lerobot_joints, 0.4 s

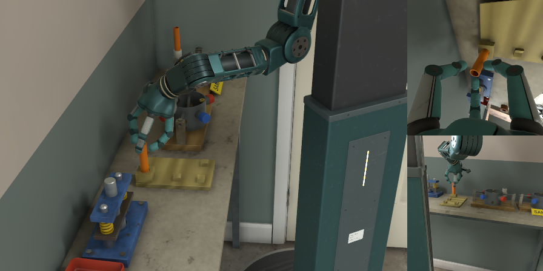R joints -99 9 87 -47 -64 -91, 88 472 113, 1 42 -91, -89 -42 -20, 37, tips 0 -27 152, 23 13 152, -23 14 152. Torso joints 835. Base. Camera -1032 758 812, 80 -32 -51, -39 -92 -3
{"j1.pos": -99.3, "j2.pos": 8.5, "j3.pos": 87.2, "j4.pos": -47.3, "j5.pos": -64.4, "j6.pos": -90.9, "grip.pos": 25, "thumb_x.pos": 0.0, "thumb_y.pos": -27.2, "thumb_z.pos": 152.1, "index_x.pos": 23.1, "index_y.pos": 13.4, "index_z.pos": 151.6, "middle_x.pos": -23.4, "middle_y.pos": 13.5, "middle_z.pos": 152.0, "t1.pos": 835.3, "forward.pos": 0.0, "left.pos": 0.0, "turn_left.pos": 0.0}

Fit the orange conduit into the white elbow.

{"j1.pos": -99.3, "j2.pos": 8.6, "j3.pos": 84.3, "j4.pos": -48.3, "j5.pos": -62.5, "j6.pos": -88.6, "grip.pos": 22, "thumb_x.pos": 0.0, "thumb_y.pos": -25.8, "thumb_z.pos": 152.2, "index_x.pos": 21.8, "index_y.pos": 12.7, "index_z.pos": 152.1, "middle_x.pos": -21.8, "middle_y.pos": 12.7, "middle_z.pos": 152.4, "t1.pos": 835.3, "forward.pos": 0.0, "left.pos": 0.0, "turn_left.pos": 0.0}
